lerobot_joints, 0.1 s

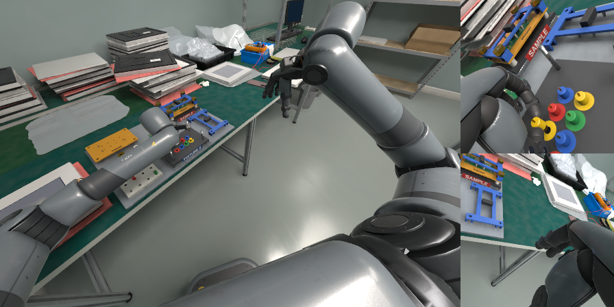R joints 25 71 3 133 67 -97 46, 504 -291 264, 0 0 -100, 100 0 0, 96, tips 17 -13 122, 29 106 123, 6 107 125, -18 107 121. L joints 51 36 -55 95 29 -75 62, 662 66 48, 3 1 -100, -100 1 -3, 1, tips 17 -32 107, 25 -56 109, 6 -45 64, -14 -43 56. Torso joints 525. Base. Camera 125 -23 527, 63 -19 -75, -29 -96 0
{"right_j1.pos": 24.8, "right_j2.pos": 70.9, "right_j3.pos": 3.0, "right_j4.pos": 132.9, "right_j5.pos": 66.7, "right_j6.pos": -96.9, "right_j7.pos": 45.6, "right_grip.pos": 100, "right_thumb_x.pos": 16.8, "right_thumb_y.pos": -12.7, "right_thumb_z.pos": 121.9, "right_index_x.pos": 29.1, "right_index_y.pos": 106.0, "right_index_z.pos": 123.5, "right_middle_x.pos": 5.6, "right_middle_y.pos": 107.0, "right_middle_z.pos": 124.6, "right_ring_x.pos": -18.0, "right_ring_y.pos": 106.8, "right_ring_z.pos": 121.1, "left_j1.pos": 51.4, "left_j2.pos": 36.4, "left_j3.pos": -55.2, "left_j4.pos": 95.2, "left_j5.pos": 28.6, "left_j6.pos": -75.4, "left_j7.pos": 62.4, "left_grip.pos": 1, "left_thumb_x.pos": 17.0, "left_thumb_y.pos": -32.4, "left_thumb_z.pos": 107.1, "left_index_x.pos": 24.7, "left_index_y.pos": -55.6, "left_index_z.pos": 108.7, "left_middle_x.pos": 5.6, "left_middle_y.pos": -45.0, "left_middle_z.pos": 63.5, "left_ring_x.pos": -13.6, "left_ring_y.pos": -42.8, "left_ring_z.pos": 56.0, "t1.pos": 524.9, "forward.pos": 0.0, "left.pos": 0.0, "turn_left.pos": 0.0}

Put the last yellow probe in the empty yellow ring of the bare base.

{"right_j1.pos": 24.6, "right_j2.pos": 70.9, "right_j3.pos": 3.2, "right_j4.pos": 132.9, "right_j5.pos": 66.7, "right_j6.pos": -96.9, "right_j7.pos": 45.5, "right_grip.pos": 100, "right_thumb_x.pos": 16.8, "right_thumb_y.pos": -12.7, "right_thumb_z.pos": 121.9, "right_index_x.pos": 29.1, "right_index_y.pos": 105.9, "right_index_z.pos": 123.5, "right_middle_x.pos": 5.6, "right_middle_y.pos": 107.0, "right_middle_z.pos": 124.6, "right_ring_x.pos": -18.0, "right_ring_y.pos": 106.8, "right_ring_z.pos": 121.1, "left_j1.pos": 51.3, "left_j2.pos": 36.4, "left_j3.pos": -55.2, "left_j4.pos": 95.2, "left_j5.pos": 28.6, "left_j6.pos": -75.1, "left_j7.pos": 62.2, "left_grip.pos": 0, "left_thumb_x.pos": 18.2, "left_thumb_y.pos": -37.5, "left_thumb_z.pos": 104.8, "left_index_x.pos": 24.7, "left_index_y.pos": -50.2, "left_index_z.pos": 105.9, "left_middle_x.pos": 5.6, "left_middle_y.pos": -45.1, "left_middle_z.pos": 63.5, "left_ring_x.pos": -13.4, "left_ring_y.pos": -42.6, "left_ring_z.pos": 56.1, "t1.pos": 524.9, "forward.pos": 0.0, "left.pos": 0.0, "turn_left.pos": 0.0}
